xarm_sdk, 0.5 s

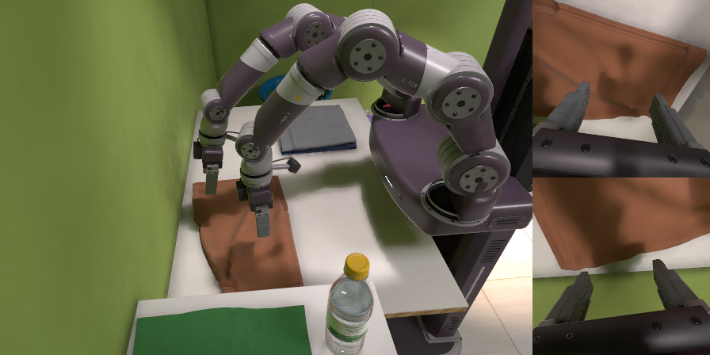R 597 -60 142, 20 3 -98, -14 99 0, 80. L 464 102 146, 1 0 -100, -14 99 0, 80. Base. Camera 448 699 776, -1 -76 -65, -100 5 -5
right.set_servo_cartesian([596.6, -60.5, 142.1, 180.0, 11.8, -172.0])
right.set_gripper_position(725)
left.set_servo_cartesian([464.2, 102.2, 146.2, -179.8, 0.5, -172.1])
left.set_gripper_position(720)
base.move(0.0, 0.0, 0.0)

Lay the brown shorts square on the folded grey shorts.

right.set_servo_cartesian([604.7, -37.3, 137.8, 180.1, 12.1, -174.9])
right.set_gripper_position(677)
left.set_servo_cartesian([445.2, 82.2, 146.8, -179.9, 0.4, -175.0])
left.set_gripper_position(719)
base.move(-0.1, 0.0, 0.0)
